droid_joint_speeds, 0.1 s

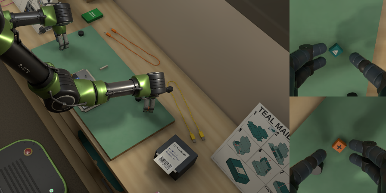R joints 13 18 62 40 -66 101, 591 -272 54, 0 0 -100, -60 -80 0, 33, tips 0 -26 146, 12 24 147, -12 24 147. L joints -12 0 84 -40 -90 -82, 456 211 56, 0 0 -100, 11 99 0, 33, tips 0 26 146, 12 -24 147, -12 -24 147. Torso joints 804. Base. Camera -6 -851 1215, 42 42 -80, 80 -60 10

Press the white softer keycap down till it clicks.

[0.01, 0.09, -0.30, 0.06, 0.15, -0.16, 0.82, 0.000, 0.025, 0.000, 0.000, -0.025, 0.000, 0.000, -0.030, 0.000, 0.00, 0.00, 0.00, 0.00, 0.00, 0.00, 0.74, 0.000, 0.000, 0.000, 0.000, 0.000, 0.000, 0.000, 0.000, 0.000, 0.000, 0.000, 0.000, 0.00]
